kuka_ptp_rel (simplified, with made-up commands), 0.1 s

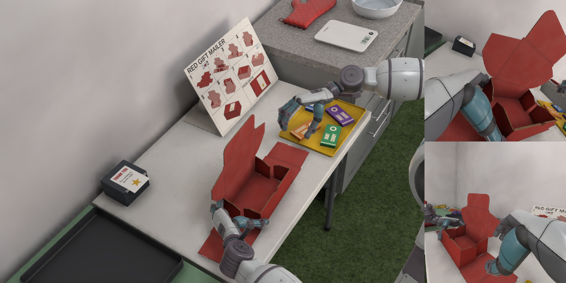R joints 21 51 -24 103 108 -34 -35, 602 -211 143, 7 63 -77, 78 45 44, 66, tips 21 15 153, 30 101 154, 6 101 154. L joints 15 27 -16 93 85 -37 7, 616 111 41, 0 -89 -45, -100 0 0, 119, tips 20 26 145, 31 -133 151, 6 -130 153. Torso joints 539. Base. Camera 22 942 1338, 46 -55 -69, -81 -58 -8

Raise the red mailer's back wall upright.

R: PTP_REL {A1 -1.02, A2 -0.60, A3 1.50, A4 -1.82, A5 2.85, A6 -1.09, A7 0.26}
L: SET_thumb({thumb_x 0.0, thumb_y -1.2, thumb_z 0.5})
L: SET_middle({middle_x 0.1, middle_y 1.0, middle_z 0.0})
